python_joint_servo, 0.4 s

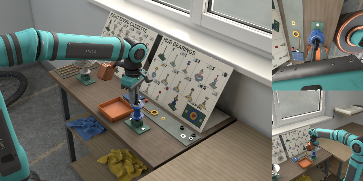R joints 2 -9 115 0 73 -114, 556 -20 135, 0 0 -100, -93 -38 0, 14. Camera -57 -912 873, 48 69 -54, 82 -58 0
arm.servo_j([0.040, -0.151, 2.014, -0.001, 1.275, -1.997])
arm.gripper.move(0.014)

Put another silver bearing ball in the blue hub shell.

arm.servo_j([-0.087, -0.105, 1.971, -0.001, 1.274, -1.932])
